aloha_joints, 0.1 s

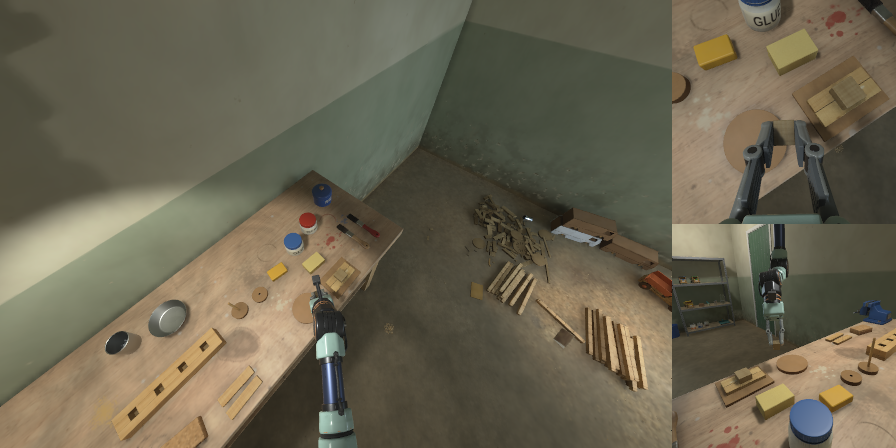R joints -1 5 82 9 -52 164, 500 35 106, 57 13 -81, 22 -97 0, 22. Torso joints 536. Base. Camera 270 -6 925, 54 -5 -84, -9 -100 0
[-0.012, 0.080, 1.438, 0.161, -0.905, 2.868, 0.23, 0.536, 0.000, 0.000, 0.000]

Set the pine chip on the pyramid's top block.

[-0.011, 0.080, 1.438, 0.163, -0.905, 2.866, 0.00, 0.536, 0.018, -0.031, 0.037]
